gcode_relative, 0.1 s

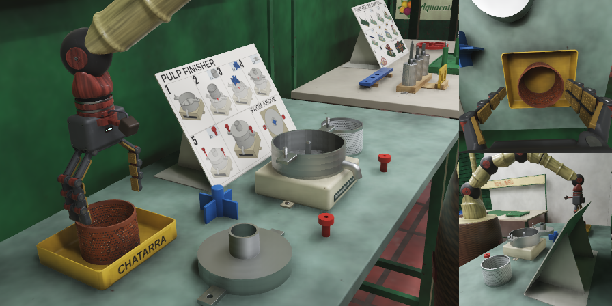R 778 108 93, 0 -1 -100, 29 96 -1, 128. Base. Camera 311 825 510, 29 -88 -37, -96 -29 -5

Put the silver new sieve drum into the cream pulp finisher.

G91 G1 X-12.1 Y-18.9 Z11.3
